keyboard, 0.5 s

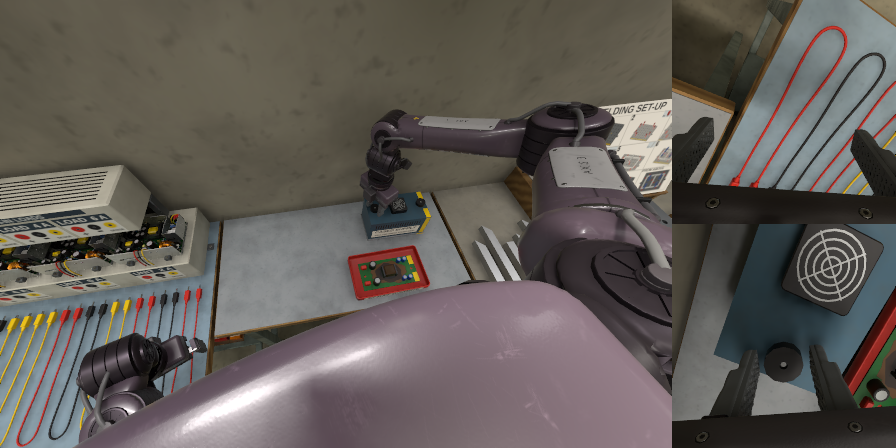R 124 630 456, 3 100 2, 61 0 -79, 40. L -355 616 23, -18 98 3, -83 -13 -55, 110. Base. Camera 749, 0 85 53, 100 0 0

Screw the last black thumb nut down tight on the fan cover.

R> a1 w1 q56
